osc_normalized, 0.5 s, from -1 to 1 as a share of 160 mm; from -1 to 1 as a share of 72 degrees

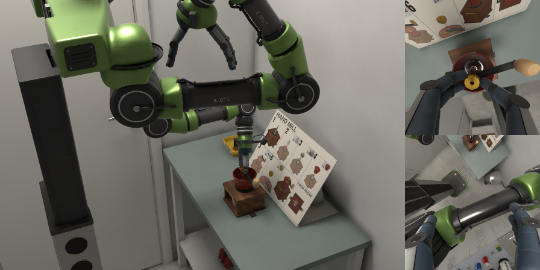R 245 -232 1626, 6 1 -100, 84 -54 4, 126, tips 0 -75 146, 12 74 147, -12 74 147. L 560 159 967, 2 5 -100, -37 -93 -6, 25, tips 0 22 145, 12 -19 147, -12 -20 147. Base. Camera -143 -1225 2103, 30 79 -54, 92 -38 -4

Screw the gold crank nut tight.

[0.000, 0.000, 0.000, 0.000, 0.000, 0.000, -1.00, 0.000, 0.000, 0.000, 0.000, 0.000, 0.000, 0.000, 0.000, 0.000, 0.010, 0.004, -0.005, 0.000, 0.002, 0.810, 0.62, 0.000, -0.013, 0.002, 0.000, 0.014, -0.004, 0.000, 0.022, 0.000, 0.000, 0.000, 0.000]
